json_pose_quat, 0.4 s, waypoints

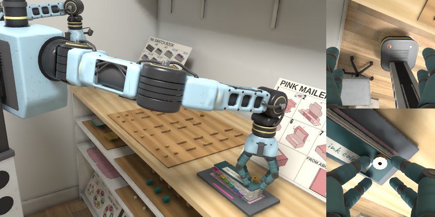R 318 -654 66, -8 -2 -100, 30 -96 0, 27, tips 18 -22 131, 19 22 131, -19 22 131, -19 -21 131. L 416 222 237, 0 0 -100, 0 -100 0, 112, tips 19 66 131, 19 -66 131, -19 -66 131, -19 66 131. Base. Camera -401 -877 538, 74 56 -36, 62 -79 4
{"right": {"position": [0.318, -0.654, 0.066], "rotation": [0.006, 0.988, 0.150, -0.043], "gripper": 0.027, "thumb": [0.018, -0.022, 0.131], "index": [0.019, 0.022, 0.131], "middle": [-0.019, 0.022, 0.131], "ring": [-0.019, -0.021, 0.131]}, "left": {"position": [0.416, 0.222, 0.237], "rotation": [0.000, -1.000, 0.000, 0.001], "gripper": 0.112, "thumb": [0.019, 0.066, 0.131], "index": [0.019, -0.066, 0.131], "middle": [-0.019, -0.066, 0.131], "ring": [-0.019, 0.066, 0.131]}, "base": [0.000, 0.000, 0.000]}

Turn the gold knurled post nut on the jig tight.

{"right": {"position": [0.331, -0.667, 0.066], "rotation": [0.026, 0.763, 0.645, -0.033], "thumb": [0.018, -0.023, 0.131], "middle": [-0.019, 0.021, 0.131]}}
